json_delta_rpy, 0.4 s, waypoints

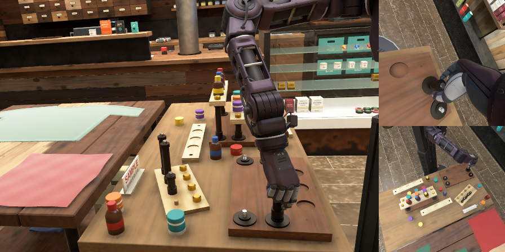R 455 -56 87, -6 -31 -95, 20 93 -31, 21, tips 13 16 104, 13 63 106, 6 37 62, -9 34 55, -18 33 49. Base. Camera 916 335 477, -50 -80 -34, -83 55 -7

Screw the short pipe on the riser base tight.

{"arm": {"position": {"x": -1.7, "y": -1.8, "z": -0.4}, "rotation": {"roll": -0.2, "pitch": 0.3, "yaw": 45.9}, "grip": 0.27, "thumb": {"thumb_x": 0.7, "thumb_y": -0.6, "thumb_z": 0.0}, "index": {"index_x": 0.2, "index_y": 0.1, "index_z": 0.0}, "middle": {"middle_x": 0.0, "middle_y": -0.2, "middle_z": -0.5}, "ring": {"ring_x": -0.1, "ring_y": -0.2, "ring_z": -0.8}, "little": {"little_x": -0.1, "little_y": -0.1, "little_z": -0.6}}, "base": {"forward": 0.0, "left": 0.3, "turn_left": 0.1}}
